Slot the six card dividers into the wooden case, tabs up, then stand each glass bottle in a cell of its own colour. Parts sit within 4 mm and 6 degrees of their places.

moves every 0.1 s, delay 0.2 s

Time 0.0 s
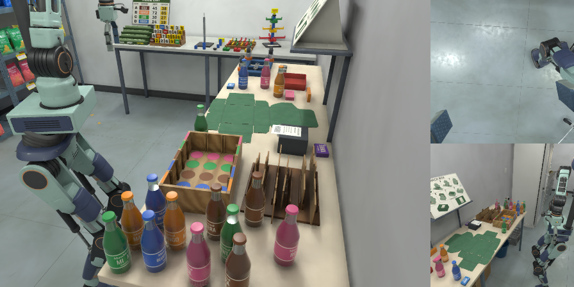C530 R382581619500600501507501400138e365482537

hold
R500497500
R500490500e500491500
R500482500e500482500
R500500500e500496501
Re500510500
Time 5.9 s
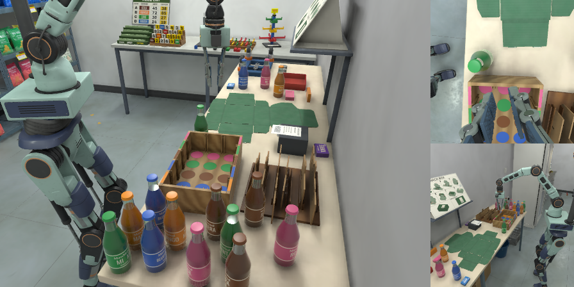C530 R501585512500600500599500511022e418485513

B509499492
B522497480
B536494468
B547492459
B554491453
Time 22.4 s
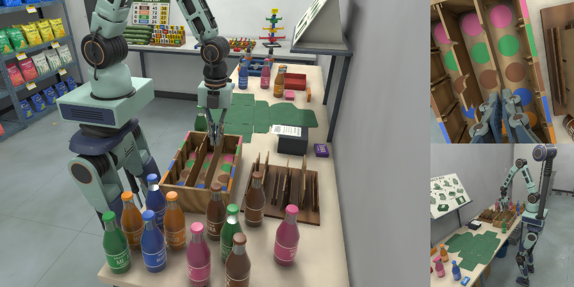C530 R502619461500600500598500481003e456476479

R500511500
R500505500
hold
hold
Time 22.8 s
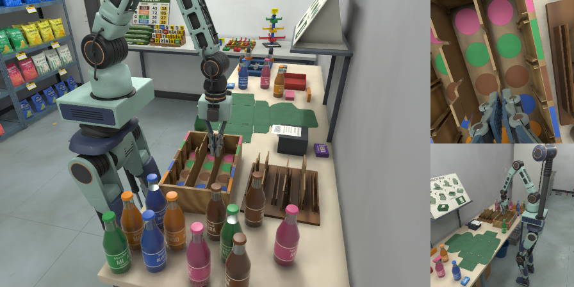C530 R502627460501600500598499481003e462480477

R501500500
hold
hold
hold
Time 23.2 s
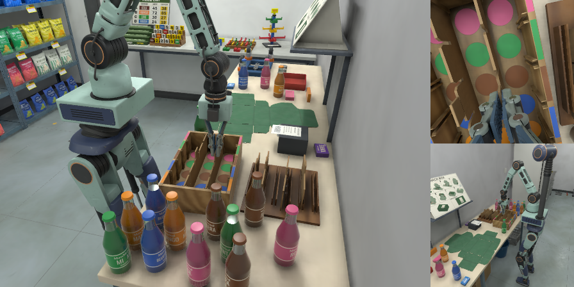C530 R502627461500600500598499481003e462480477

R500500500500500500516
hold
hold
hold
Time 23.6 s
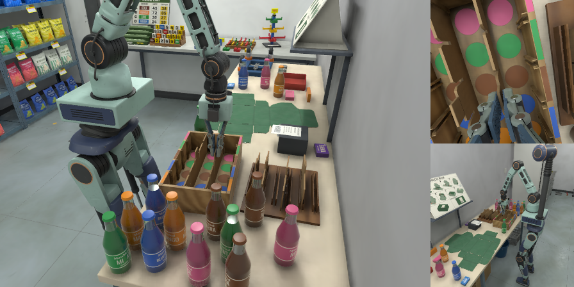C530 R502627461500600500598500481012e462480477

R500497500
R500488500
R503477499
R513469494500501500500
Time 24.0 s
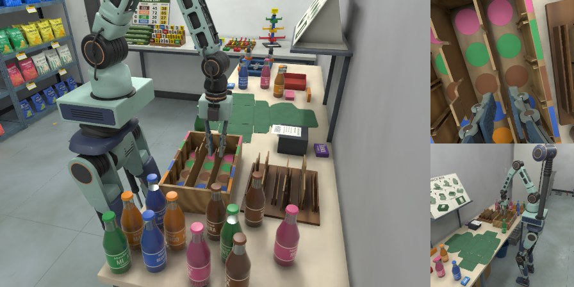C530 R502626461500600500598500481022e462480477

R526471489501502500500
R537482485501503500500
R543494482
R545501482500502500500
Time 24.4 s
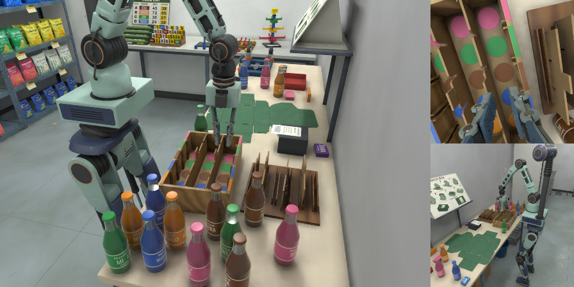C530 R509614457501600500598499479022e456476479

R541504483499503500500
R534504485
R526504489500501499500
R515506494500501499500
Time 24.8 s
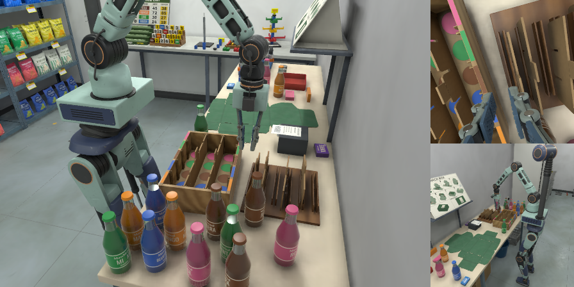C530 R528614449500600500597500475022e467484475

R506507497
R502504500
hold
hold
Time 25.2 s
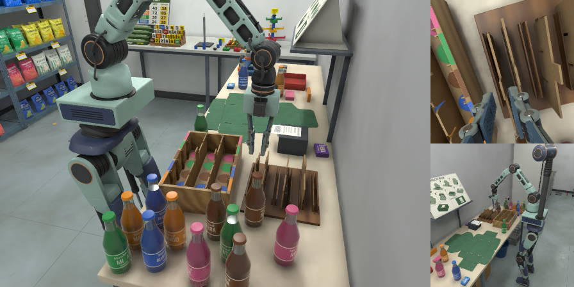C530 R533616447500600500597500474022e472489472

hold
hold
R500509500500500500496
R499518500
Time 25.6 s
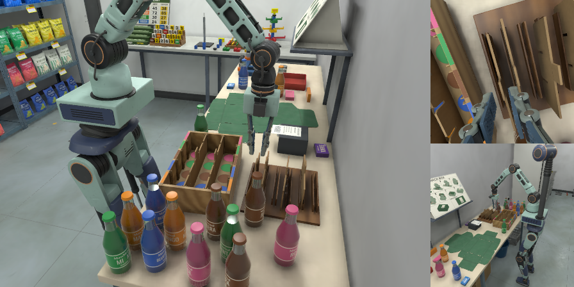C530 R534616447501600500597499474022e472489472

R499522500
R500520500
R500516500
R500510500500499500482
